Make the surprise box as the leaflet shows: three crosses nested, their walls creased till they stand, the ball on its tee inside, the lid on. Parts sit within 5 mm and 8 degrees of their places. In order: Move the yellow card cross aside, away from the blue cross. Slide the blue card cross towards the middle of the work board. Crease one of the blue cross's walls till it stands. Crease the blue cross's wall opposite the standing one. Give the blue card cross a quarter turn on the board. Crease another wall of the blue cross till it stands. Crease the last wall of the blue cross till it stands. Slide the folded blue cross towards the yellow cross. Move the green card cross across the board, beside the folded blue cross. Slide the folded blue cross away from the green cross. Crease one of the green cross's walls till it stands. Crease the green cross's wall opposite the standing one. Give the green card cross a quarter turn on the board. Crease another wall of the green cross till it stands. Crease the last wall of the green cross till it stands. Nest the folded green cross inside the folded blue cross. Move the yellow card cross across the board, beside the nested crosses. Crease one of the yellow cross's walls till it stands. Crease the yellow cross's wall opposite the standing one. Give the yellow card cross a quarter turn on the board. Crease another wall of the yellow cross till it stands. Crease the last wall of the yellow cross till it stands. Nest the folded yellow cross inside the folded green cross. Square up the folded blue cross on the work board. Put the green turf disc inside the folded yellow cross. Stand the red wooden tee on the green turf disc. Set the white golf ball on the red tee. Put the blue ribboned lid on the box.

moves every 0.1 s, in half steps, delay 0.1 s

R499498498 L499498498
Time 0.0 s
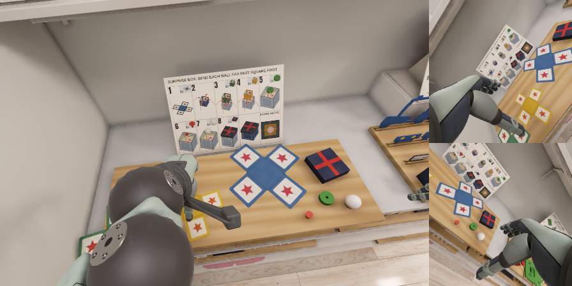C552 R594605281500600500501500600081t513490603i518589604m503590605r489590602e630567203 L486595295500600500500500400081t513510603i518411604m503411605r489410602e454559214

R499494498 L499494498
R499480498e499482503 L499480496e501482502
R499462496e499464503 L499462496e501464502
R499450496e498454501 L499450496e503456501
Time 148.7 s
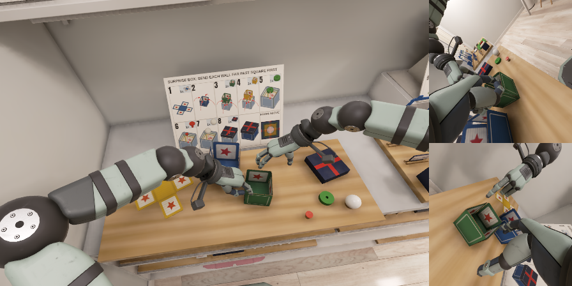C552 R541647335495600501400495501073t513498604i520582605m505585605r492534555e624579298 L501646317500600500402500478000t528434579i524408602m505466554r491469549e431575263

R490510451500516506500t500512500i500489500m500489500 L387466497501476502500
Rt500512500i500489500m500489500 L397470500498478501500
R500502500498500501500t500512500i500489500m500488500 L435482500498486501500
Rt500506500i500489500m500488500 L479492499
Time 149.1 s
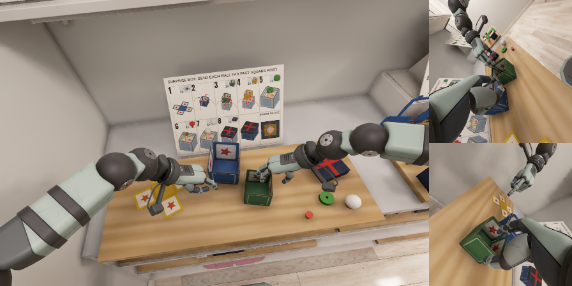C552 R539648327492600501401492512046t513511605i520568606m505572605r492534555e627580296 L479639316501600500407501463000t528434579i524408602m505466554r491469549e422577250

Rt500504500i500495500m500489500
Rt500503500i500495500m500495500
R503498497i500498500m500496500
Rt500499500m500499500
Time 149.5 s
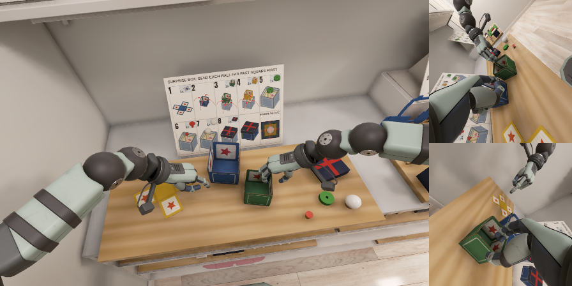C552 R539649327492600501401492512031t513517605i520561606m505561605r492534555e627580296 L478639316500600500407500462000t528434579i524408602m505466554r491469549e422576249

R499510496t500509498i500494498m500494498r500500499
R498532494t500502500i500496500m500497500r500499500
R500540494t500504500i500495500m500495500
R501530497t500502501m500497501r500500501
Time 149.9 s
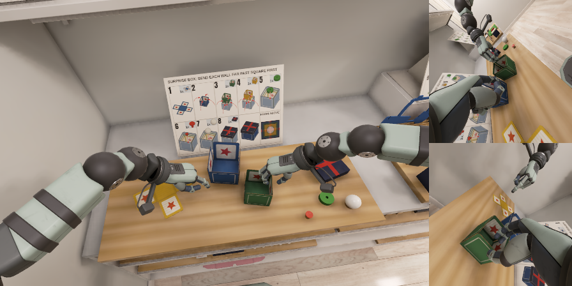C552 R539653326492600501401492511021t513522604i520555605m505556605r492534555e627582298 L478639316500600500407500462000t528434579i524408602m505466554r491469549e422576250

R501516497t500503500i500495500m500496500
Rt500504500i500495500m500495500
R501500497t500505500i500495500m500495500
Ri500495500m500495500
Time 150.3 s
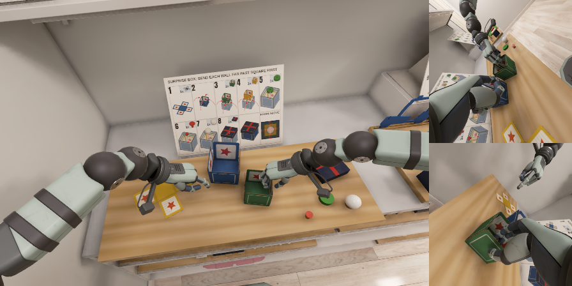C552 R539656326492600501401492511014t513525604i520550605m505552605r492534556e627583298 L478639316500600500407500462000t528434579i524408602m505466554r491469549e422576250

Rt499504500i500495500m500495500
Rt499505500i500495500m500495500
Rt500505500i500495500m500495500
Rt500505500m500495500
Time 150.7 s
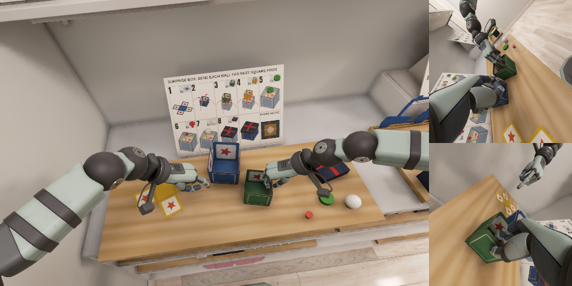C552 R539656326492600501401492511005t513529605i520546606m505546605r492534556e627584298 L478639316500600500407500462000t528434579i524408602m505466554r491469549e422576250

Rt500505500
Rt501507497i499495498m500497498r500500499
Rt503521490i497489495m499491494r500500498
Rt505532481i495483491m499485489r500500497
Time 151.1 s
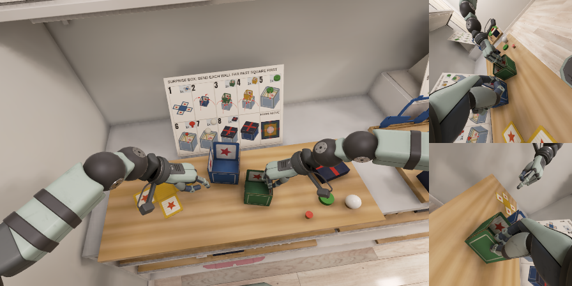C552 R539656326492600501401492511000t513532605i520542606m505543605r492534555e627583298 L478639316500600500407500462000t528434579i524408602m505466554r491469549e422576250

Rt505534479i494482490m499484489
R502500499t505533480r500500498
Rr500500498
Ri494483491r500500498
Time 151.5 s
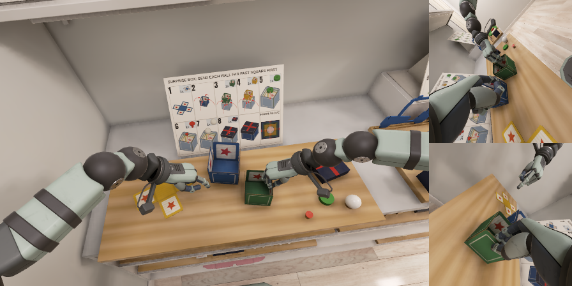C552 R539656326492600501401492511000t512534604i520542605m505542604r492534553e627584298 L478639316500600500407500462000t528434579i524408602m505466554r491469549e422576250

Rr500500498
hold
R501496497r500500498
R501486497
R501472497
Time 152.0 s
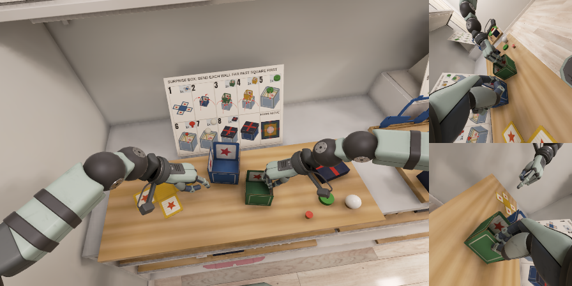C552 R539656326492600501401492511000t513534604i521542605m505542604r492534550e627583298 L478639316500600500407500462000t528434579i524408602m505466554r491469549e422576250

R499444498r500501498e505482490
R499418498
R501408497
R498408501
